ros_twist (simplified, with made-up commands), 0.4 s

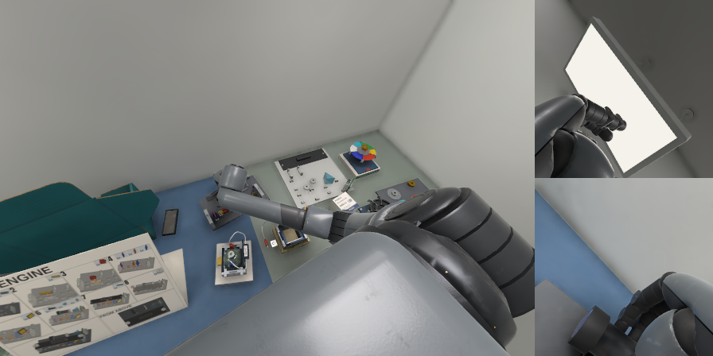R 570 -104 899, -1 -1 -100, 100 6 -1, 27, tips 17 25 123, 25 69 125, 6 68 125, -13 42 57. L 369 298 1713, 26 -60 76, -39 -78 -48, 96, tips 17 13 122, 29 -106 123, 6 -107 125, -18 -107 121. Base. Head -30 54. Camera 114 -36 1576, 51 -29 -81, -50 -87 0

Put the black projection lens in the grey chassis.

right_twist: {linear: {x: 0.000, y: 0.000, z: -0.021}, angular: {x: 0.00, y: 0.00, z: 0.00}}
right_gripper: {position: 0.013}
right_thumb: {thumb_x: 0.000, thumb_y: 0.000, thumb_z: 0.000}
right_index: {index_x: 0.000, index_y: 0.000, index_z: 0.000}
right_middle: {middle_x: 0.000, middle_y: 0.000, middle_z: 0.000}
right_ring: {ring_x: 0.000, ring_y: 0.000, ring_z: 0.000}
left_twist: {linear: {x: 0.000, y: 0.000, z: 0.000}, angular: {x: 0.00, y: 0.00, z: 0.00}}
left_gripper: {position: 0.096}
left_thumb: {thumb_x: 0.000, thumb_y: 0.000, thumb_z: 0.000}
left_index: {index_x: 0.000, index_y: 0.000, index_z: 0.000}
left_middle: {middle_x: 0.000, middle_y: 0.000, middle_z: 0.000}
left_ring: {ring_x: 0.000, ring_y: 0.000, ring_z: 0.000}
cmd_vel: {linear: {x: 0.000, y: 0.000}, angular: {z: 0.000}}
head: {pan: 0.00, tilt: 0.00}
